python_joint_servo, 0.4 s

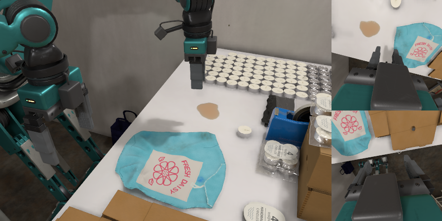R joints 88 61 -81 112 -92 94 -129, 433 -266 176, 9 0 -100, 0 -100 0, 94. L joints 93 16 -95 65 90 -85 58, 572 82 147, 9 1 -100, 15 -99 0, 36. Torso joints 103. Camera 747 -584 527, -30 76 -57, 93 37 1
right.servo_j([1.535, 1.056, -1.418, 1.953, -1.614, 1.636, -2.251])
right.gripper.move(0.094)
left.servo_j([1.627, 0.274, -1.661, 1.137, 1.577, -1.481, 1.014])
left.gripper.move(0.036)
torso.move(0.103)

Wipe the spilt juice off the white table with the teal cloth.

right.servo_j([1.534, 1.053, -1.420, 1.952, -1.616, 1.637, -2.249])
left.servo_j([1.496, 0.057, -1.706, 0.864, 1.486, -1.344, 1.048])
left.gripper.move(0.028)
